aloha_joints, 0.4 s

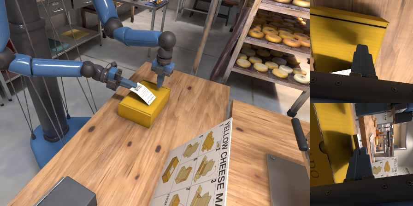R joints -42 -17 99 98 31 -3, 477 -14 126, 97 18 -18, 17 3 98, 0. L joints -16 27 79 0 -105 -78, 573 76 118, 0 0 -100, 100 -7 0, 0. Torso joints 736. Base. Camera 770 -690 643, -20 75 -63, 93 36 13
[-0.277, 0.467, 1.371, -0.004, -1.839, -1.368, 0.00, -0.725, -0.290, 1.736, 1.705, 0.533, -0.050, 0.01, 0.736, 0.000, 0.000, 0.000]

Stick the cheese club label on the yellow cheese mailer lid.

[-0.278, 0.467, 1.373, -0.004, -1.840, -1.368, 0.00, -0.731, -0.269, 1.626, 1.555, 0.529, 0.125, 0.05, 0.736, 0.000, 0.000, 0.000]
